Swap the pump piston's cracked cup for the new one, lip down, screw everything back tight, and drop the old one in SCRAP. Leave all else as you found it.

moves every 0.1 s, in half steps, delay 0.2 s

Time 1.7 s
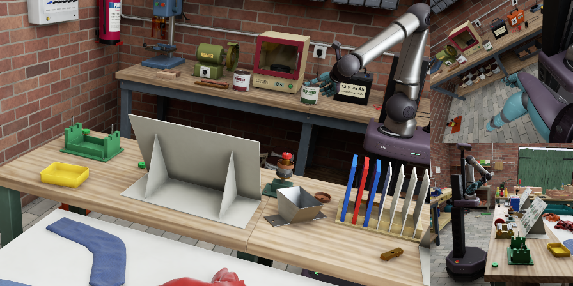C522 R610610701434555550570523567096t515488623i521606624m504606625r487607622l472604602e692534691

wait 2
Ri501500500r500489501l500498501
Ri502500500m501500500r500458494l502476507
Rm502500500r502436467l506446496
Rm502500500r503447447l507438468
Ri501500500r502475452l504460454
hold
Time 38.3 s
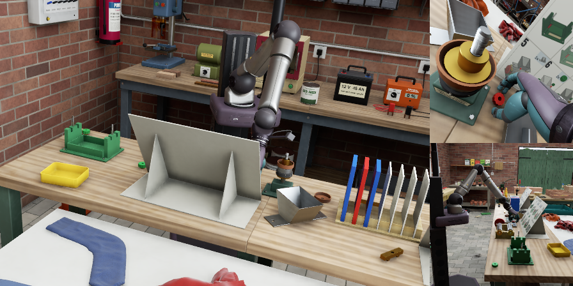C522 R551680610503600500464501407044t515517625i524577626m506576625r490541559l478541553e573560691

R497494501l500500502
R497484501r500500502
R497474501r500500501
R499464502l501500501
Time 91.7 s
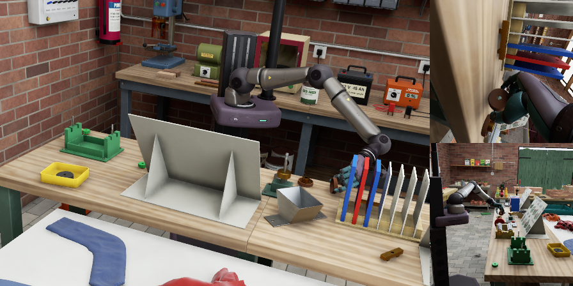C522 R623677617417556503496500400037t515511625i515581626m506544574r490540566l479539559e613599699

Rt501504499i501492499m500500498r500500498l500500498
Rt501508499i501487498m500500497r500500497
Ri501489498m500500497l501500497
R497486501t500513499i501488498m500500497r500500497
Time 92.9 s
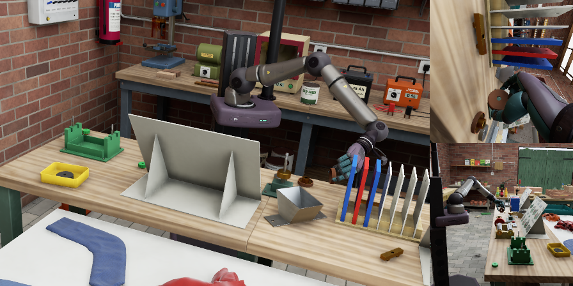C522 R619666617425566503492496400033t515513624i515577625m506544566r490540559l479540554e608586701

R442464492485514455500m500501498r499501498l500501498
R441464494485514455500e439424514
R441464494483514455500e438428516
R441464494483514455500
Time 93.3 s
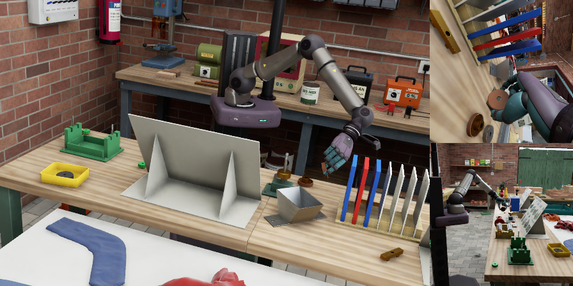C522 R610661615445583502482491402033t515513625i515577625m506544563r490541557l478541552e599570704

R441464494485514455500
R441466494485514455500
R441466494485514455500
R441466494485514455500
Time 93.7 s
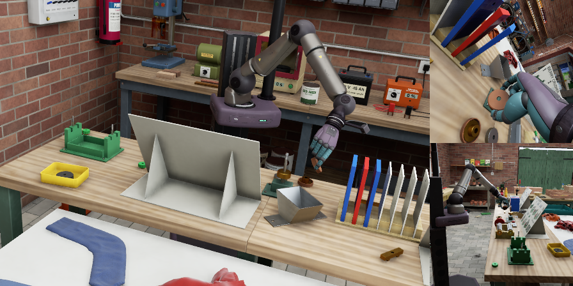C522 R602656613469595497472488405033t515513625i515577625m506545563r490542556l478542551e589558707

R440466496485514455500
R440468496485514455500
R440468496485514455500
R441468494485514455500
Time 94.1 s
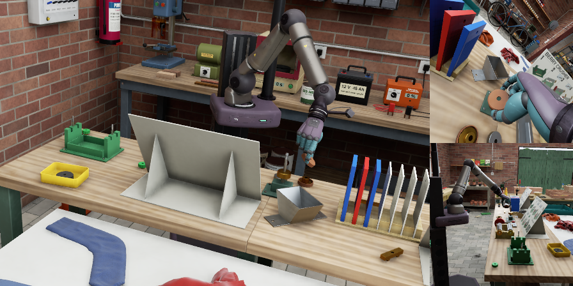C522 R593650612494599490461488409033t515513625i515577625m506545563r490542556l478542551e579550711

R441468494483514455500
R440470496483516455500
R440472496485516455500
R444478497486514458500
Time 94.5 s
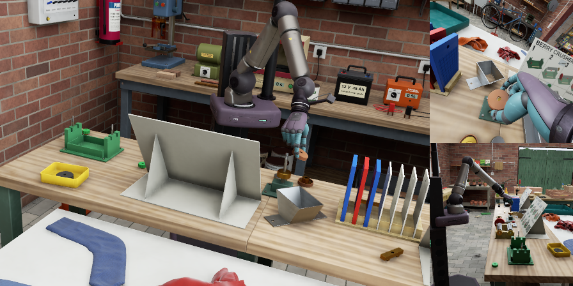C522 R584645610519596480451492413033t515513625i515577625m506545563r490542556l478542551e571545715

R451490495487512462500
R463506497490508474500
R479520500
R489522501498502493500
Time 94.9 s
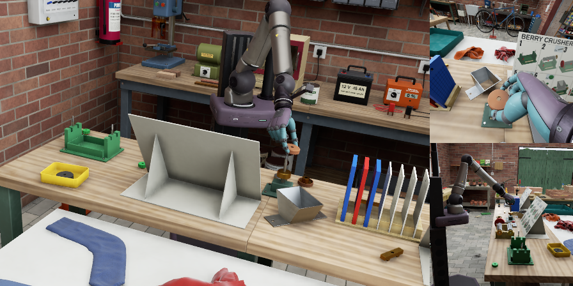C522 R576641609540587470442498418033t515513625i515577625m506545563r490542556l478542551e565542716

hold
R497506501
hold
hold
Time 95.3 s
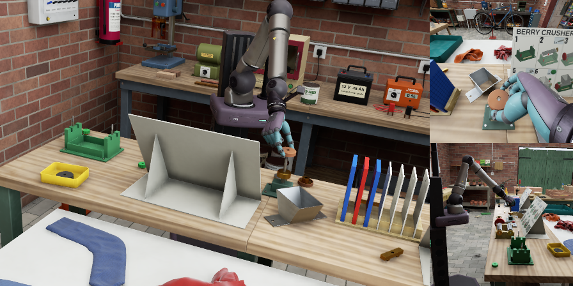C522 R574644608545583467440501420033t515513625i515577625m506545563r490542556l478542551e567543714

R499498502
hold
R497502501
R497506501
R497512501
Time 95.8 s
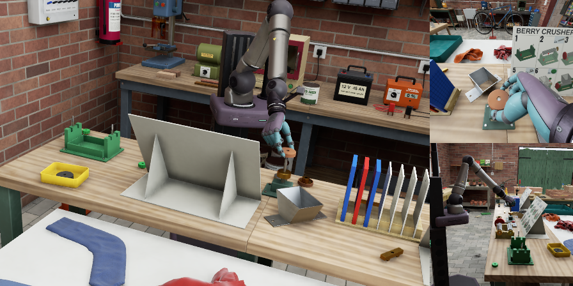C522 R574645608545583467440501420033t515513625i515577625m506545563r490542556l478542551e567544714

R499514502
hold
R497506501
hold
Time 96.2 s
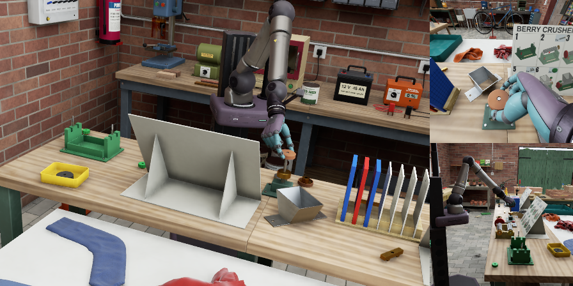C522 R574647608545583467440501420033t515513625i515577625m506545563r490542556l478542551e569545713

hold
hold
R497514503
R497532503
R499548502
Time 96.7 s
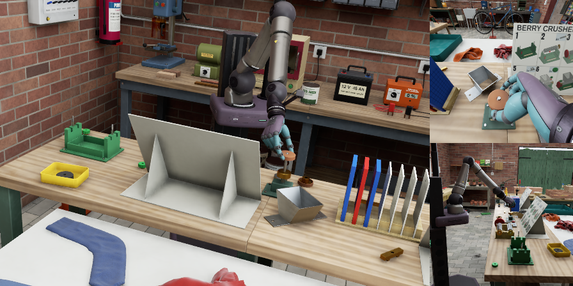C522 R574647608545583467440501420033t515513625i515577625m506545563r490542556l478542551e570545713

R499554502
R497554501e557542472
R497554501e555544473
R499542502e542536480
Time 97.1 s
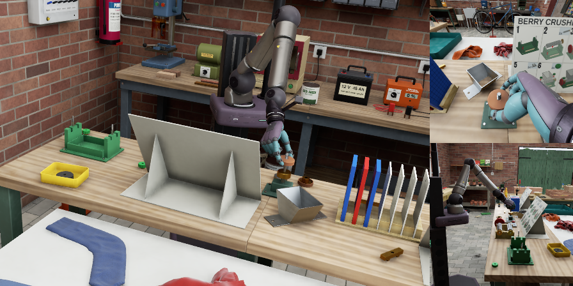C522 R574654608545583467440501420033t515513625i515577625m506545563r490542556l478542551e575549709

R499530502e526526485
Re513514492
R497506503
hold
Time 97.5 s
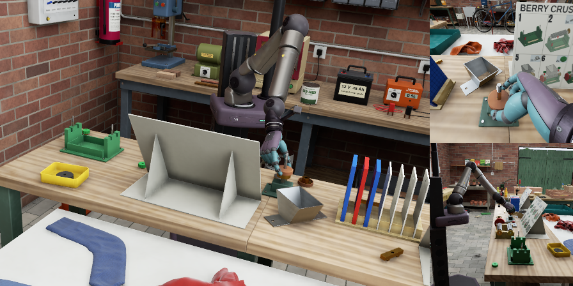C522 R574662608545583467440501420033t515513625i515577625m506545563r490542556l478542551e583555705

hold
hold
Rt500506500i500494500r500501500
Rt500501500i500499500r500500499
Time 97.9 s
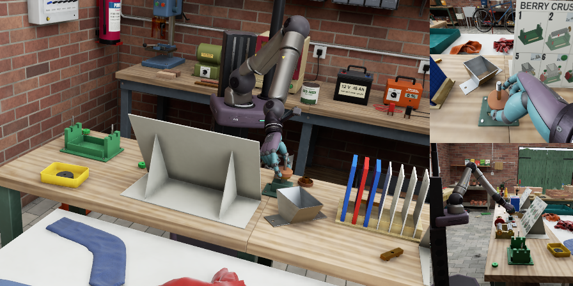C522 R574663608545583467440501420033t515513625i515577625m506545563r490542556l478542551e584556705

Rt500498500i500502500r500499500
Rt500496500i500504500r500499500
Rt500491500i500511500m500499503r500499502l500499501
Rm500499507r500499506l501498505
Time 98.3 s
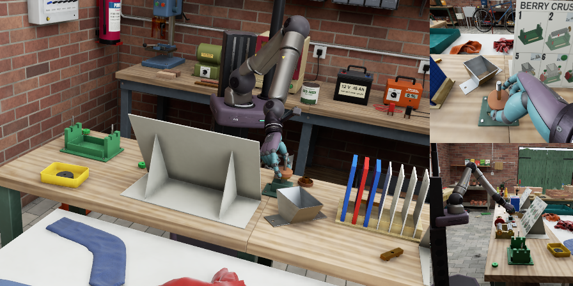C522 R574663608545583467440501420036t515511625i515579625m506545563r490542556l478542551e584556705

Rt500496500i500507500m500498507r500499505l500499504
Rm500499507l501498504
R497494501m500500505r500501504l500499504
R497484503r500500504l501499504
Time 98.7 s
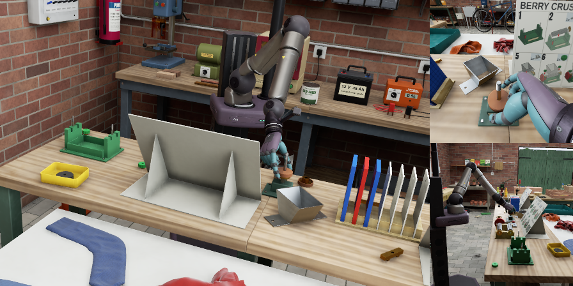C522 R574663608545583467440501420048t515503625i515589626m506543569r490540560l478540554e584556705

R494474505i500499500m500501502r500501503
R492464506r500500502
R493456510499502502500l500500501
R495448517501506503500
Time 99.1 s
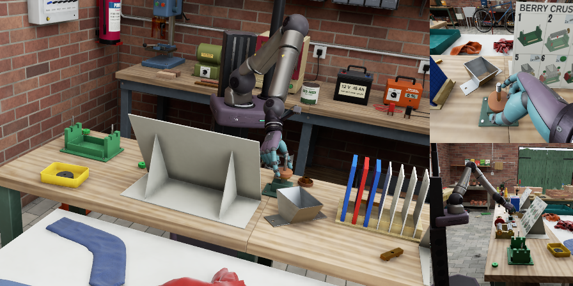C522 R573661608545583467440501420048t515504625i515590626m506543573r490540564l479539559e582555706

R502460540503512503500r500500501
R509488570505516504500
R515518593505520504500
R518542600505522506500
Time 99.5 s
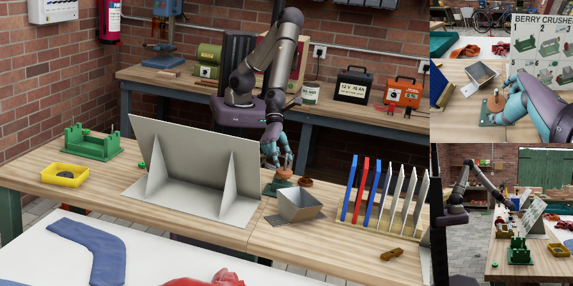C522 R573653611543584466438500422047t515504625i515589626m506544574r490540566l479539560e578549712

R516556595505522506500
R514564586505522506500
R508564566505520506500
R504558541505516506500
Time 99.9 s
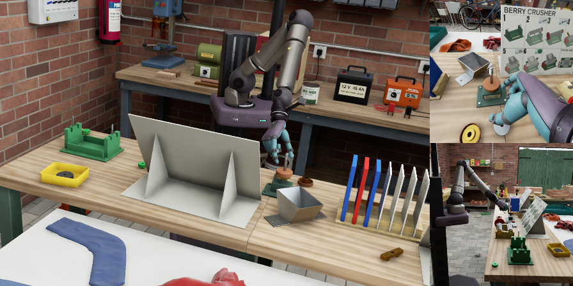C522 R576659627537586464429501430047t515504625i515589626m506544574r490540566l479539560e593553726

R500544519503512503500
hold
R499510504
hold
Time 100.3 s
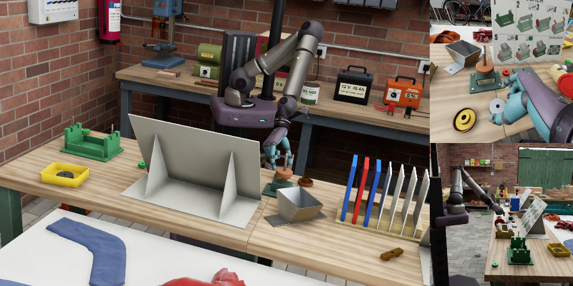C522 R577669635530588462422500437047t515504625i515589626m506544574r490540566l479539560e605563731

hold
hold
R499512502
R501526503
R501538503
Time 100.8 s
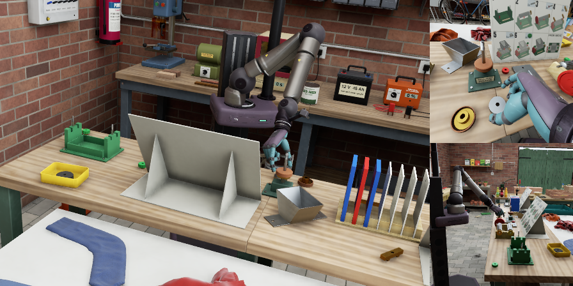C522 R577671636530588462421500438047t515504625i515589626m506544574r490540566l479539560e606564731

R499540502
R497536501
R497532503
R497520501
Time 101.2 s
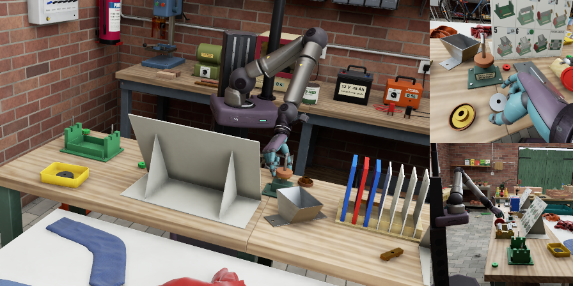C522 R577676636530588462421500438047t515504625i515589626m506544574r490540566l479539560e609569729

hold
hold
hold
Rt500504500i500495500
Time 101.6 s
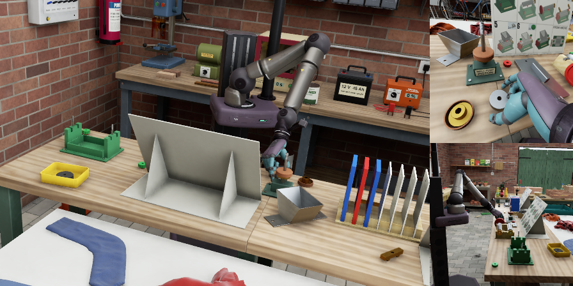C522 R577680636530588462421500438047t515504625i515589626m506544574r490540566l479539560e612573727

Rt500510500i500489500
Rt500510500i500489500
Rt500510500i500489500
Rt500509500i500495500
Rt500508500i500494500
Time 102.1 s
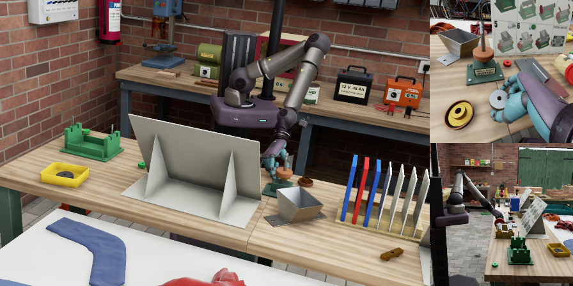C522 R577680636530588462421500438033t515513625i515578626m506544574r490540566l479539560e612573727

Rt500499499
Rt500502499i501491498m500500498r500500498l500501498
Rt501507498i502487497m500500497r500500497l501500497
Rt501510499i501490498m500500497l501501497
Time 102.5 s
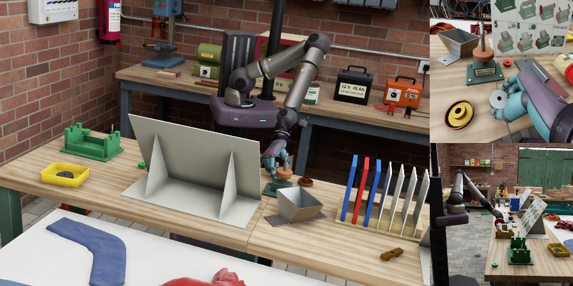C522 R577680636530588462421500438030t515515625i515576626m506544574r490540566l479539560e612573727

R497496501t501514498i501490498m500500497r500500497l501501497
R497478501m500500497r500500497
R497456501m500500497l500500498
R497430501m500500497r500500497l500500498
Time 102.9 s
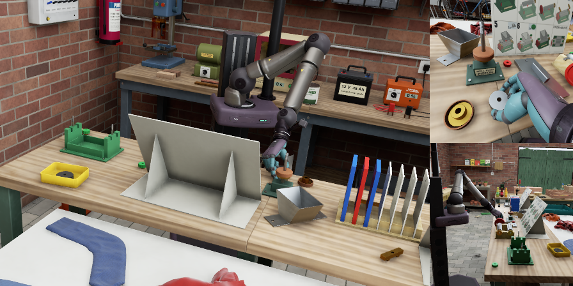C522 R577680636530588463421500438029t515514624i515573625m506544570r490540562l479540556e612573727

R497412495
R496396480500504500500t501512499i501489498m500500497r500501497l500501498
R494386460
R492380447500506500500m500500497r500501498l500501498e416424507
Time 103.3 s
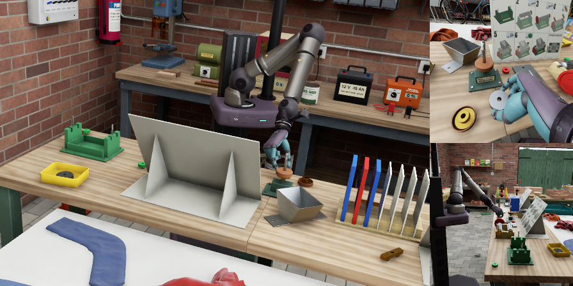C522 R577669635530588463421500438029t515515624i515573625m506544567r490540559l479540554e606564731

R490378440500506500500e414432500
R488384431498506499500e422446488
R488394420498506499500m500501499r499501499
R487416410498506499500
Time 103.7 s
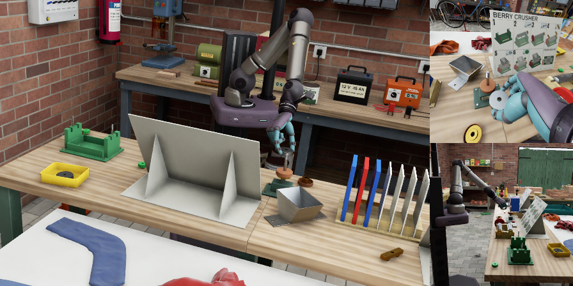C522 R576649626528588462419500441029t515515624i515573625m506544564r490541557l478541552e592551733

R487444408500506500500
R490488434
R493524464
R497534491
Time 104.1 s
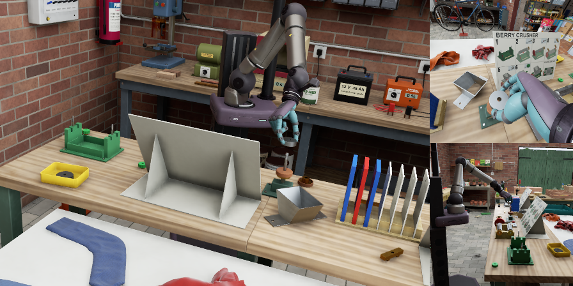C522 R574636611527588461417500444029t515515624i515573625m506545563r490542557l478541551e583547727

R497524501
hold
hold
hold
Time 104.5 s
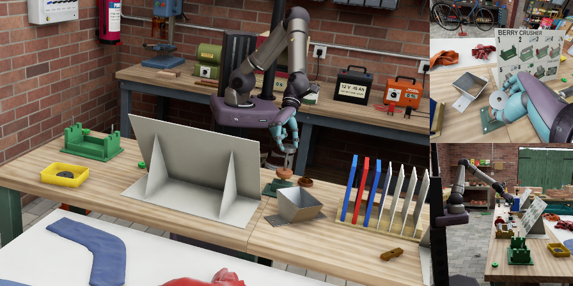C522 R574640608527588461417500444029t515515624i515573625m506545563r490542557l478541551e585549721

R496502501
R496506499
hold
hold
hold
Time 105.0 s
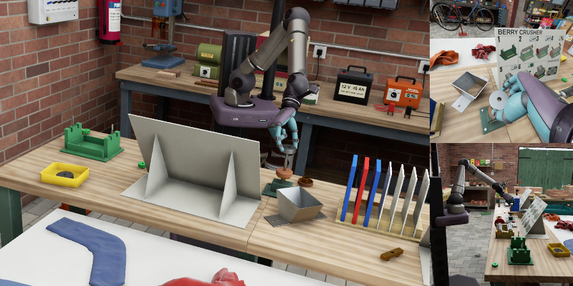C522 R574641608527588461417500444029t515515624i515573625m506545563r490542557l478541551e586550721

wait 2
R497500503
R497506503
R497512503
R497510501
hold
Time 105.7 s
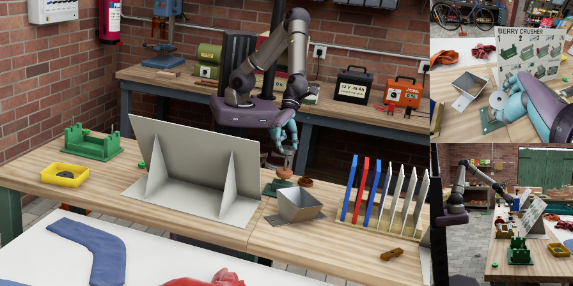C522 R574642608527588461417500444029t515515624i515573625m506545563r490542557l478541551e586550721

hold
hold
R497516501
R497532501
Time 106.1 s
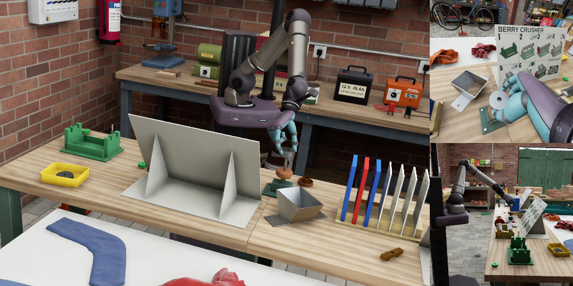C522 R574643608527588461417500444029t515515624i515573625m506545563r490542557l478541551e587551720

R497548503500502500500
R497552503
R497552503t502512499r500501499
R497548501
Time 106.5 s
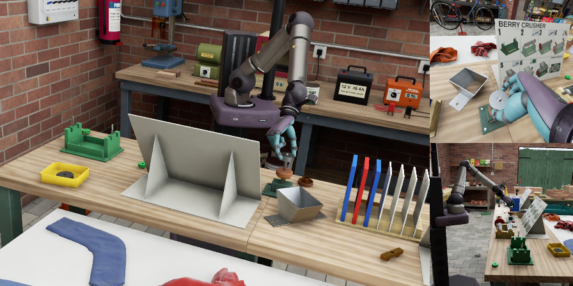C522 R574649608527588460417500445029t515515624i515573625m506545563r490542557l478541551e589553718

R497538501
R497528501
hold
hold
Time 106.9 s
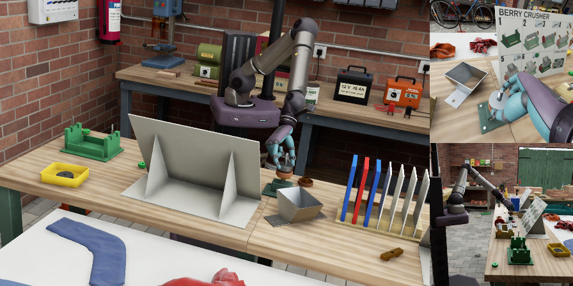C522 R574657608526588460416500445029t516515625i515573625m506545563r490543556l478541551e594558715

hold
Rt501509499i501492499
Rt500503500i500497500
Rt500499500i500501500
Rt500497500i500503500
R497500501t500495500i500505500
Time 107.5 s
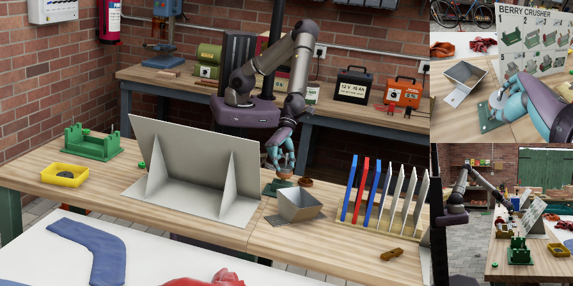C522 R574659608526588460417500445031t516514625i515575625m506545563r490543556l478541551e595560714

Rt499487500i500515500m500499505r500498504l500499502
Rt499491500i500513500m500500506r500499504l500498505
Rt499495500i500509500m500500506r500498507l500499504
R497496503m500500506
R497488503m500499505r500499505l501500502
